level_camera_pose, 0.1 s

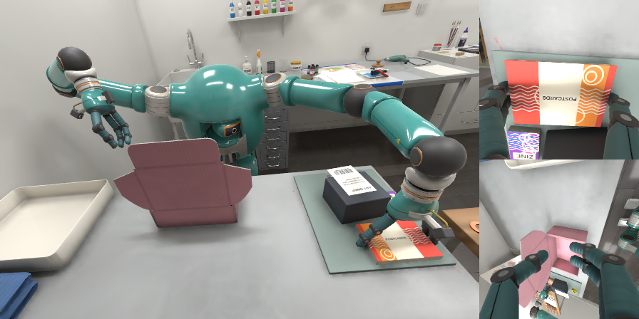R -369 268 531, 33 86 -39, -1 41 91, 32, tips 0 -25 145, 12 24 146, -12 24 146. L 324 474 313, 0 100 0, -100 0 -4, 126, tips 0 80 143, 12 -79 144, -12 -79 144. Base. Camera 1293, -5 56 83, 100 9 0
R408567383533586461499541591032t500500500i500500500m500500500 L581618328500600500400500496126t500500500i500500500m500500500 B500500500

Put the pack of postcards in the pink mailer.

Rt500500501 L581619328501600500400501496124t500488505i500510504m500511504
